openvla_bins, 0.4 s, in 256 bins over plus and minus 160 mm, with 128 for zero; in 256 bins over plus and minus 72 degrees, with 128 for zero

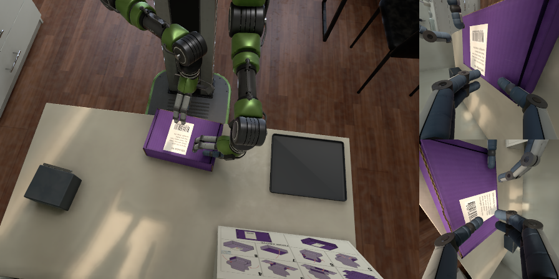R -90 -71 999, -21 91 36, -16 33 -93, 20, tips 0 -19 146, 12 18 146, -12 18 147. L -24 33 992, -76 10 64, 61 43 66, 30, tips 0 24 145, 12 -23 147, -12 -23 146. Base. Camera 1034, 2 -39 -92

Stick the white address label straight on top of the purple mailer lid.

119 116 116 128 128 128 95 128 115 128 128 141 129 128 142 128 129 119 107 128 128 128 178 128 140 124 128 117 128 128 116 128 128 128 128
